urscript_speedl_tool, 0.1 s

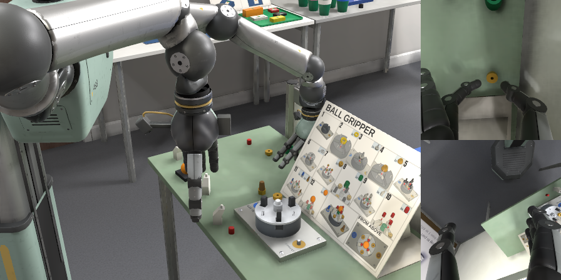R -42 501 793, 0 100 0, 5 0 100, 126, tips 0 -75 145, 23 74 147, 0 74 147, -23 74 147. L 268 852 1477, 0 100 0, 96 0 28, 34, tips 0 27 145, 23 -102 130, 0 -25 147, -23 -102 129. Base. Camera 897, -2 46 89, 100 4 0

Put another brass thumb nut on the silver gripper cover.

speedl(in_tool([-0.004, -0.002, 0.002, 0.00, 0.00, 0.00]), a=5) # right
rq_move(0) # right
set_thumb([0.000, 0.000, 0.000]) # right
set_index([0.000, 0.000, 0.000]) # right
set_middle([0.000, 0.000, 0.000]) # right
set_ring([0.000, 0.000, 0.000]) # right
speedl(in_tool([0.000, -0.003, 0.071, 0.00, 0.00, 0.00]), a=5) # left
rq_move(185) # left
set_thumb([0.000, 0.000, 0.000]) # left
set_index([0.000, 0.000, 0.000]) # left
set_middle([0.000, 0.000, 0.000]) # left
set_ring([0.000, 0.000, 0.000]) # left
set_base([0.000, 0.000, 0.00])
